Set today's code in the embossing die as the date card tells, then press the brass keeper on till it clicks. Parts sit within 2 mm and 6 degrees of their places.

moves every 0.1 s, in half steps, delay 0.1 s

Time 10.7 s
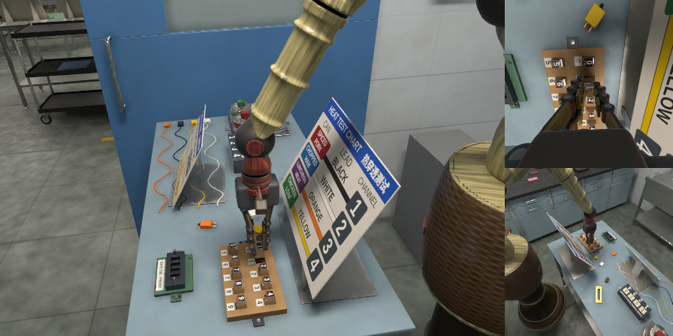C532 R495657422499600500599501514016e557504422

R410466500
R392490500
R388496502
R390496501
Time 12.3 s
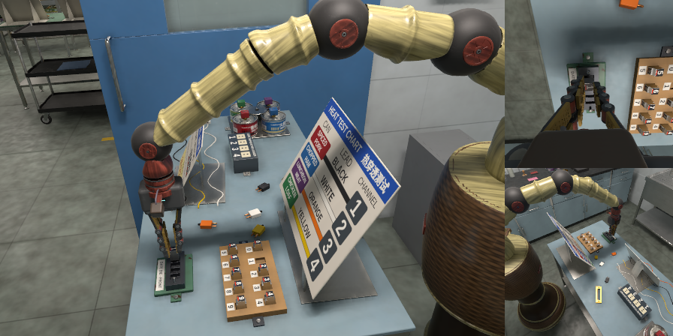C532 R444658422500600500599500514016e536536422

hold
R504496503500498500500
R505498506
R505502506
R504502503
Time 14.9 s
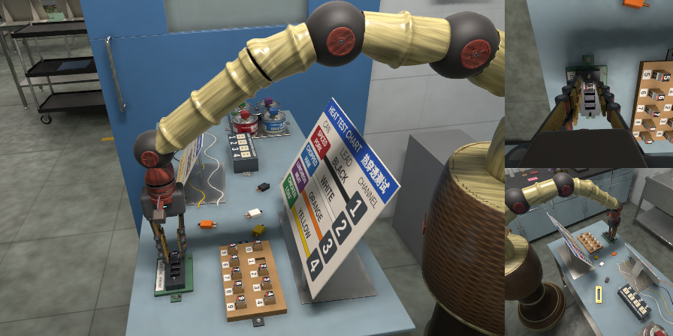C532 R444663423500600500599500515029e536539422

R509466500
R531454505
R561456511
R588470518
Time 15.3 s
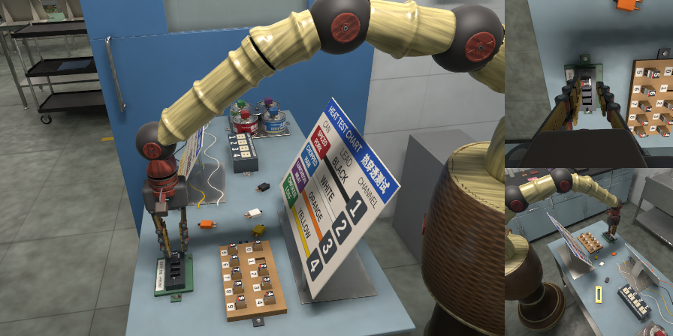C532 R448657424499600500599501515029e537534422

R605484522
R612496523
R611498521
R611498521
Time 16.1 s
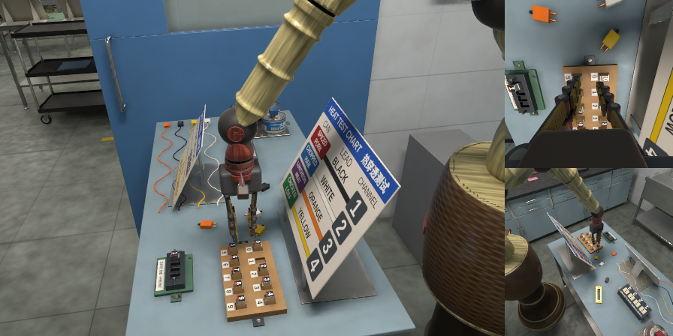C532 R489656432499600500599501515029e555506427

R532524507
R510518502
hold
hold
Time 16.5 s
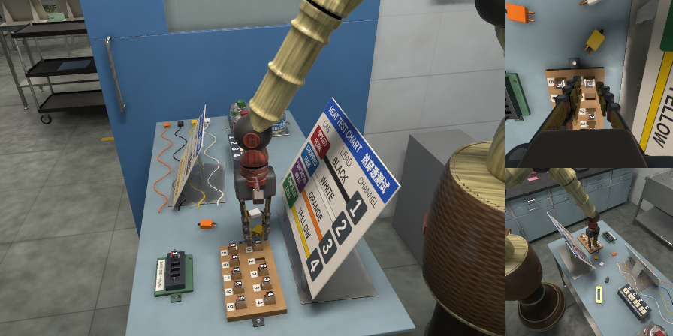C532 R495661433499600500599501514029e556506428

hold
hold
hold
R503504501
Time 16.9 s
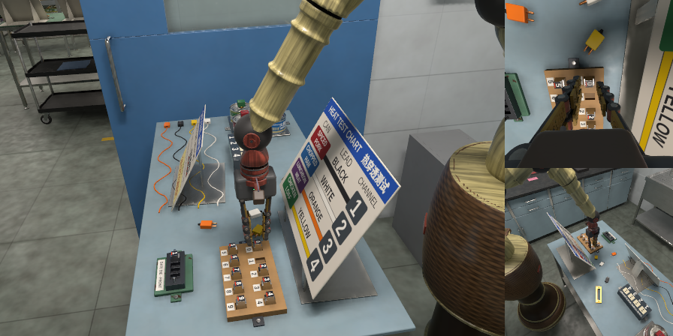C532 R495661433499600500599501514029e556506428

R504512503
R505518502
R504516503
R503508501
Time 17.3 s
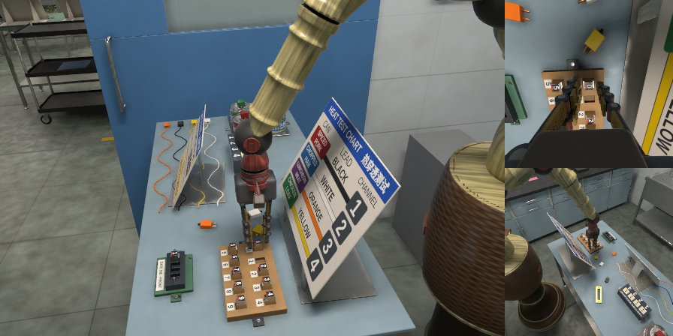C532 R495664433500600500599500514029e555507428

hold
hold
R503496501500500500480
hold
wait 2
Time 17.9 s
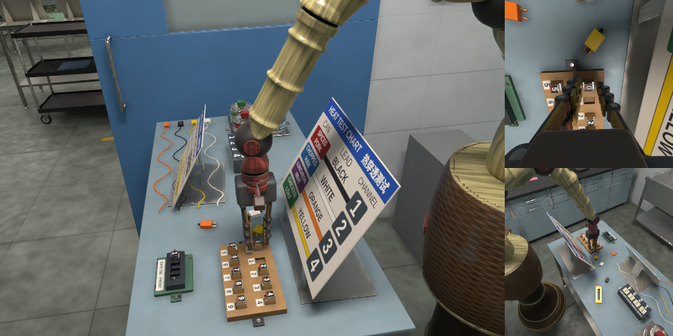C532 R495665433500600500599500514029e554508428

hold
hold
hold
hold
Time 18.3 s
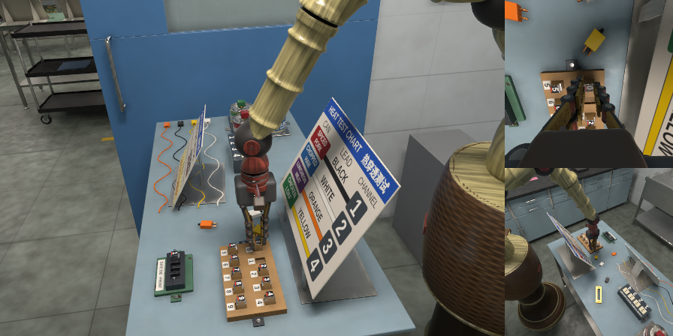C532 R495665433500600500599500514016e554508428

hold
hold
hold
hold
R503482501
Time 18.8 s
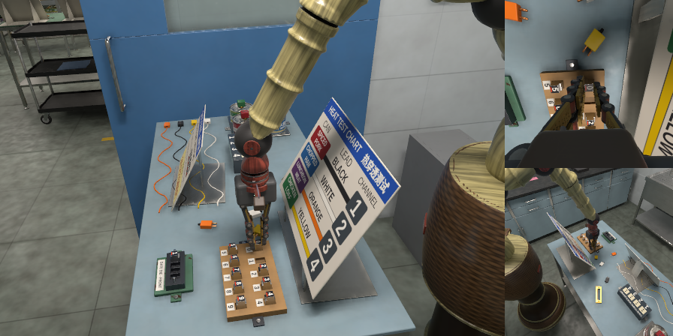C532 R495665433500600500599500514016e554508428

R500464500
R489436496
R476424491
R444438484501498497500
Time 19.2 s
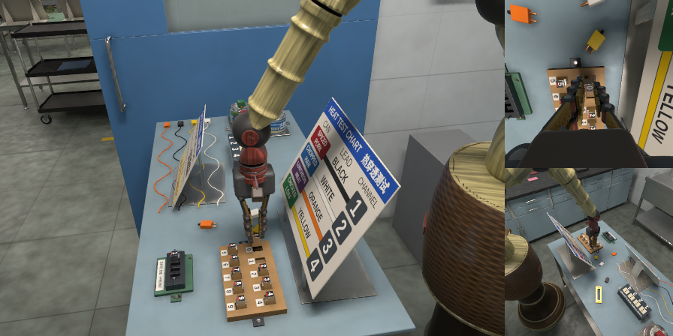C532 R494657432499600500599501514016e557505428

R416466477
R396490471
R393496470
R396496471498500501500
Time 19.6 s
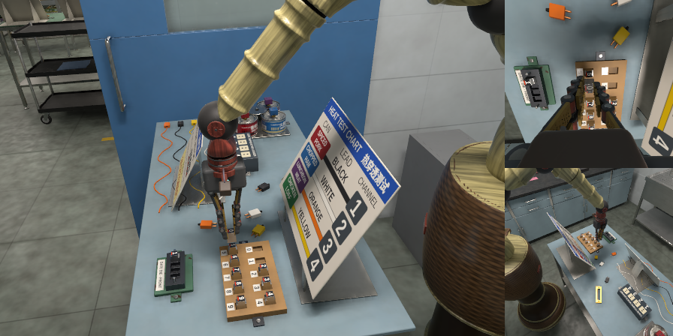C532 R476651428502600501599498515016e553508425

R398494470
R400494470
R403498472501500502500
R422510479
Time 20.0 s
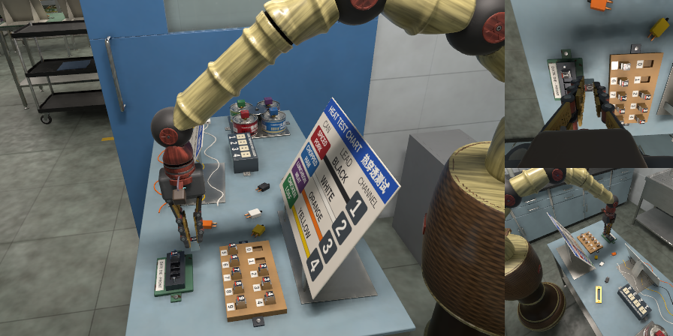C532 R455651421502600500599498515016e543522422

R445524486
R474532492499500503500
R495530498
R503516501
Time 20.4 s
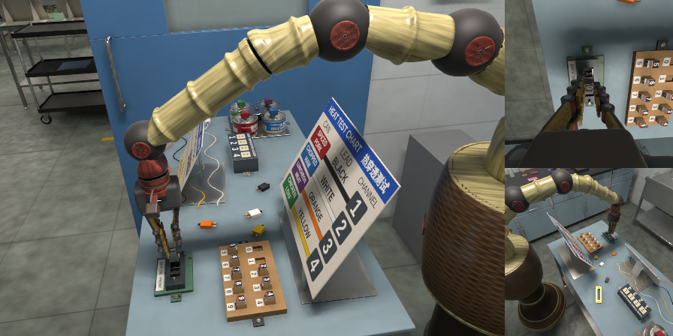C532 R444656419503600500599497515016e537536420

hold
hold
hold
R505504502
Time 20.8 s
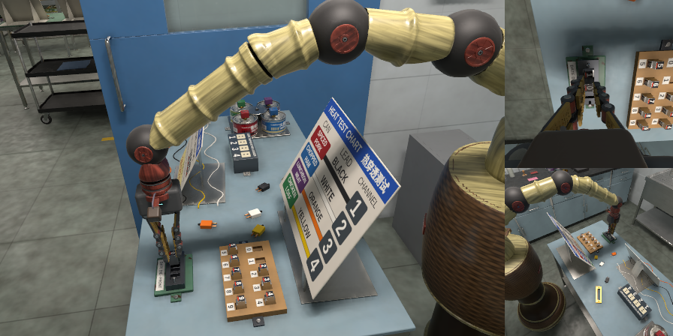C532 R444658419502600500599498515016e536538420

R505508502500502500500
R505508502
R503504501
R503502501
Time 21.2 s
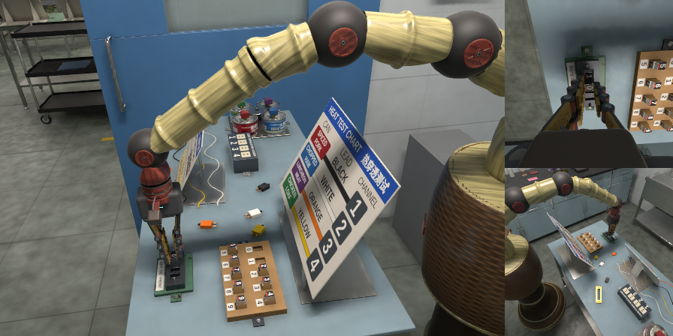C532 R445660419502600500599498514016e536539420

R504502500
R504502500
R504504500
R505506502
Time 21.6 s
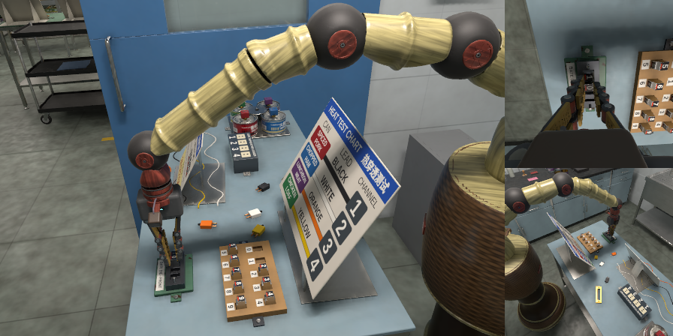C532 R445661419502600500599498514016e536540420

R505504502499500503500
hold
R504498500
hold
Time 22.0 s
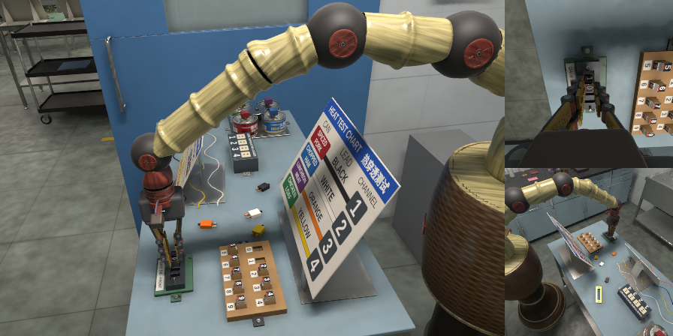C532 R445663419501600500599499514016e536540420

R503498501
hold
R503500501500500500513
hold
hold
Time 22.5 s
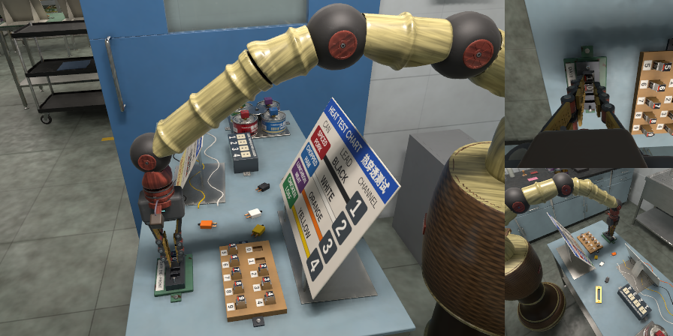C532 R445663419501600500599499514016e536540420

hold
hold
hold
hold
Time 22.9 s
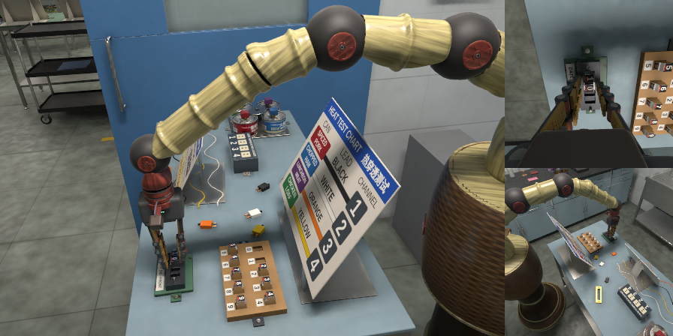C532 R445663419501600500599499514029e535541420

hold
hold
R504480500
R509464500
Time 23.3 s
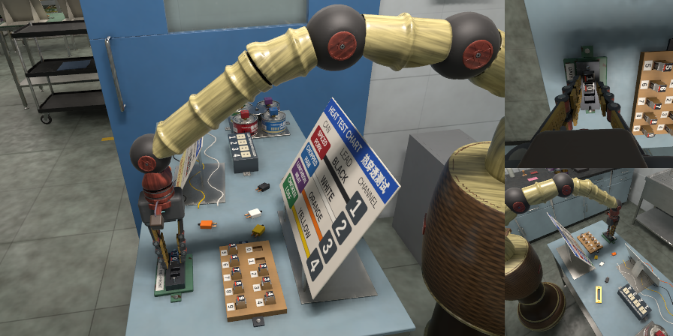C532 R445663419501600500599499514029e536540420

R534452497
R565456494
R594470489
R609484489501500502500
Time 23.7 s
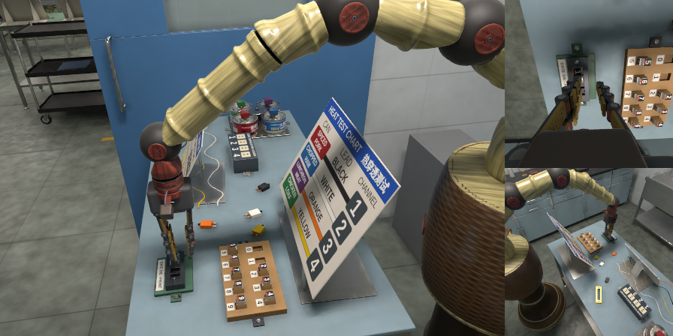C532 R453655418501600500599499514029e540530419

R616496488
R616496488
R615498486
R615498486
